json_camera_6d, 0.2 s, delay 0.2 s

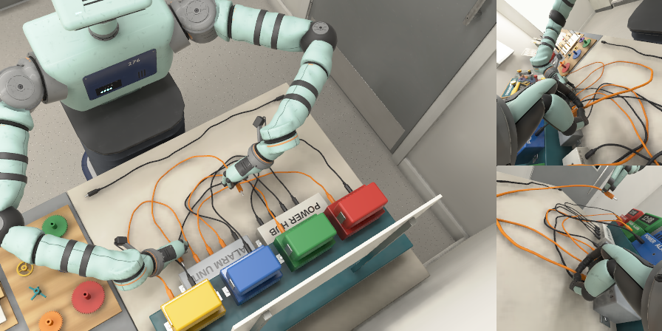R -183 222 1284, -1 26 97, 90 -42 12, 0, tips 14 32 90, 16 44 92, 5 38 53. L -32 42 1246, -8 42 91, 85 -45 28, 0, tips 13 -32 90, 16 -44 92, 6 -37 53. Base. Camera 1290, 8 -41 -91
{"right": {"position": [-0.183, 0.222, 1.284], "rotation": [-0.439, -0.868, 0.230, 0.898, -0.423, 0.118], "gripper": 0.000, "thumb": [0.014, 0.032, 0.090], "index": [0.016, 0.044, 0.092], "middle": [0.005, 0.038, 0.053]}, "left": {"position": [-0.032, 0.042, 1.246], "rotation": [-0.529, -0.788, 0.316, 0.845, -0.455, 0.281], "gripper": 0.000, "thumb": [0.013, -0.032, 0.090], "index": [0.016, -0.044, 0.092], "middle": [0.006, -0.037, 0.053]}, "base": [0.000, 0.000, 0.000]}

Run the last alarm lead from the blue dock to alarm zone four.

{"right": {"position": [-0.183, 0.223, 1.285], "rotation": [-0.438, -0.868, 0.234, 0.899, -0.422, 0.119], "gripper": 0.000, "thumb": [0.018, 0.053, 0.076], "index": [0.021, 0.024, 0.076], "middle": [0.005, 0.038, 0.053]}, "left": {"position": [-0.032, 0.042, 1.246], "rotation": [-0.528, -0.788, 0.317, 0.845, -0.455, 0.280], "gripper": 0.000, "thumb": [0.018, -0.053, 0.075], "index": [0.021, -0.024, 0.074], "middle": [0.006, -0.037, 0.053]}, "base": [0.000, 0.000, 0.000]}
